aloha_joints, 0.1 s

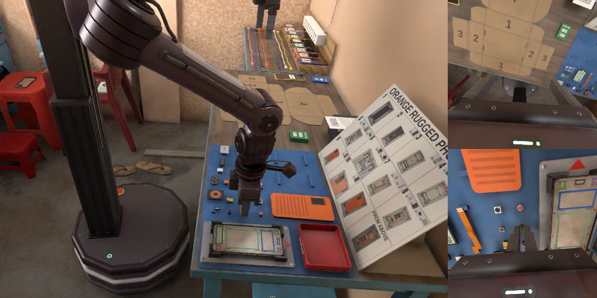R joints 70 81 -104 91 -56 -3 110, 368 -488 21, 0 1 -100, -19 -98 -1, 8. L joints 118 9 -111 82 -78 30 161, 512 17 314, 0 0 -100, 0 -100 0, 110. Torso joints 796. Base. Camera 199 -1003 607, 16 78 -60, 99 -16 6
[2.064, 0.164, -1.932, 1.434, -1.369, 0.517, 2.806, 1.00, 1.217, 1.415, -1.811, 1.584, -0.980, -0.058, 1.916, 0.07, 0.796, 0.000, 0.000, 0.000]

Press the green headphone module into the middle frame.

[2.064, 0.164, -1.932, 1.435, -1.369, 0.516, 2.806, 1.00, 1.231, 1.429, -1.798, 1.600, -1.007, -0.059, 1.916, 0.05, 0.797, 0.000, 0.000, 0.000]
